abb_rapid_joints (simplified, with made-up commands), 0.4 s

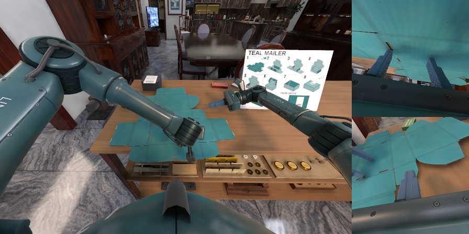R joints 70 39 -73 50 -34 74 -91, 599 -179 871, 6 93 -36, 100 -7 0, 0. L joints 106 3 -119 111 -130 69 -66, 455 -53 839, 67 -12 -73, 17 99 0, 69. Torso joints 290. Base. Head 0 42. Camera 111 1 1225, 75 0 -67, 0 -100 0
T_ROB_R: MoveAbsJ [70.1,38.7,-73.2,50.4,-34.2,74.3,-91.3], v10, fine, tool0;
T_ROB_R: g_MoveTo 0.0;
T_ROB_L: MoveAbsJ [106.3,2.9,-118.5,110.9,-129.8,69.1,-66.4], v10, fine, tool0;
T_ROB_L: g_MoveTo 69.4;
Set_torso [289.9];
Set_base [0.0,0.0,0.0];
Set_head [0.1,41.9];

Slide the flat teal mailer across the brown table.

T_ROB_R: MoveAbsJ [70.2,38.9,-72.7,48.0,-33.9,76.1,-91.8], v40, fine, tool0;
T_ROB_L: MoveAbsJ [105.4,2.4,-119.0,109.5,-129.8,67.9,-67.1], v20, fine, tool0;
T_ROB_L: g_MoveTo 69.5;
Set_base [-0.1,0.1,0.0];
